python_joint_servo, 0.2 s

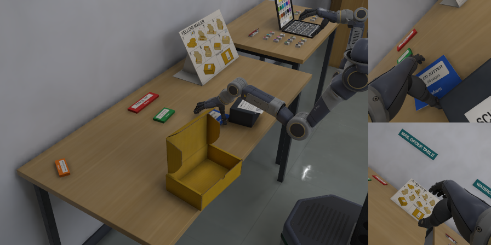R joints 30 28 30 124 66 -100 -35, 429 -331 327, 67 22 -71, 68 22 70, 83, tips 15 -2 124, 21 96 126, 4 96 125, -12 97 122, -27 93 108. L joints 8 34 -12 67 7 -63 0, 634 191 14, 0 0 -100, -100 6 0, 96, tips 15 12 123, 21 -128 109, 4 -128 111, -12 -129 106, -29 -121 88. Torso joints 570. Base. Camera -72 1557 1040, 44 -70 -57, -84 -54 1
right.servo_j([0.522, 0.487, 0.530, 2.160, 1.150, -1.753, -0.604])
right.gripper.move(0.083)
right.move_thumb(0.015, -0.002, 0.124)
right.move_index(0.021, 0.096, 0.126)
right.move_middle(0.004, 0.096, 0.125)
right.move_ring(-0.012, 0.097, 0.122)
right.move_little(-0.027, 0.093, 0.108)
left.servo_j([0.132, 0.591, -0.211, 1.168, 0.115, -1.102, 0.001])
left.gripper.move(0.096)
left.move_thumb(0.015, 0.012, 0.123)
left.move_index(0.021, -0.128, 0.109)
left.move_middle(0.004, -0.128, 0.111)
left.move_ring(-0.012, -0.129, 0.106)
left.move_little(-0.029, -0.121, 0.088)
torso.move(0.570)
base.move(0.000, 0.000, 0.000)

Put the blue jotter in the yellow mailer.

right.gripper.move(0.084)
right.move_thumb(0.015, -0.003, 0.124)
right.move_little(-0.027, 0.097, 0.106)
left.servo_j([0.132, 0.590, -0.210, 1.159, 0.115, -1.091, -0.001])
left.move_index(0.021, -0.127, 0.109)
left.move_middle(0.004, -0.128, 0.110)
left.move_little(-0.030, -0.123, 0.085)
